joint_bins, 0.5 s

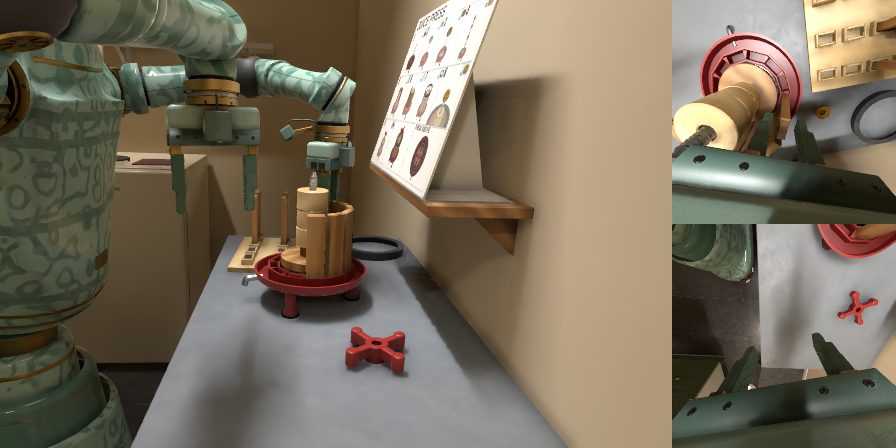R joints 124 53 -98 131 -117 116 -70, 394 -227 230, 4 -12 -99, 95 30 0, 76. L joints 113 15 -104 77 133 -98 62, 565 57 171, 0 -1 -100, 46 89 -1, 31. Torso joints 244. Base. Camera 485 -851 362, 10 96 -24, 99 -10 4

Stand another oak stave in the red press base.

128 128 128 128 128 128 128 176 132 129 129 129 133 124 129 74 128 128 128 128
